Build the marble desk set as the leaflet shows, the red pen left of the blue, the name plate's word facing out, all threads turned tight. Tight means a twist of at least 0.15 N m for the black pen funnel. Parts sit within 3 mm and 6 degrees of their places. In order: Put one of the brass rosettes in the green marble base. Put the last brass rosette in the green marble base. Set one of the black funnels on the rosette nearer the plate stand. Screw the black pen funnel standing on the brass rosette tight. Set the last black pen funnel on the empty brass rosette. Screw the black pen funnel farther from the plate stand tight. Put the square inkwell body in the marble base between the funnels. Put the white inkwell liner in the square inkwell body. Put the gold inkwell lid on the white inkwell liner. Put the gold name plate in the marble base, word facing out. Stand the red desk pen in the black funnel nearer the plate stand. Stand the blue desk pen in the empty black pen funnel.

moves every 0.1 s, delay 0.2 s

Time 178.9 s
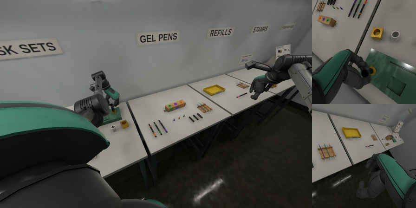C539 R621577360501600500550500587026t516519607i516576608m506543575r490540566l478539560e579543261 L416621398466594506408466517016t517475624i523446625m507442626r490457556l478458551e437565326 E535538

Lt500501500i499499500m500500499
Lt500502500i499499500m500499500
Lt500503500i499499500m500498500
Lt500503500i499498500m500498500
Lt500506500i500490500m500491500r500501502l500501501
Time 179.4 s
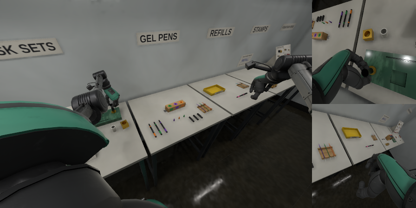C539 R621577360501600500550500587026t516519607i516576608m506543575r490540566l478539560e580543261 L416621398468594512413466535019t517476624i524444626m507440626r490457556l478458551e436562327 E535538

Lt499505500i500483499m500489499r500500504l500501504
L500501501500500500500t498502500i500482498r500501504l500501503
Lt498499500i500492499m500496500l501501505
Lt499496500i500500501r500503504l501501504
Li500503501r500502504l501501504
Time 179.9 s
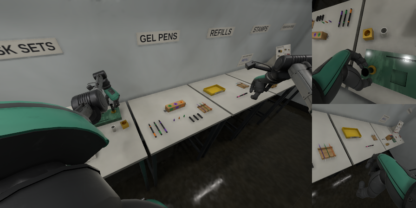C539 R621577360501600500550500587026t516519607i516576608m506543575r490540566l478539560e580543261 L416622398468594513413466536038t516482624i524428625m507429625r490457560l478460554e437562326 E535538

L500499500500496500500
L500500501500488500500i500501500r500500502
L500500501501478500500r500500502l500500501e505510499
L500499502501466500500
L500498502500457500500
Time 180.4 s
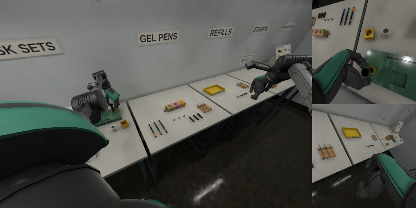C539 R621577360501600500550500587026t516519607i516576608m506543575r490540566l478539560e580543261 L416622398467594510410466528035t515478624i523428625m507428625r490460564l479461559e436562326 E535538

L499499503500451501500
L499500504501447501500
L499500504501446501500
L498499503501446500500e519516494
L497499502501446500500
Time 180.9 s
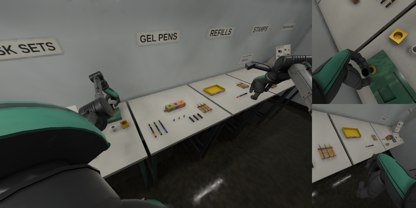C539 R621578360501600500550500587026t516519607i516576608m506543575r490540566l478539560e580543261 L416621398470594483418465454035t515478624i523428626m507428625r490460566l478461560e442572323 E535538

L497499501500446501500
L496499501500446501500
L496499501501446501500
L496500499501446501500
L497499499500446500500
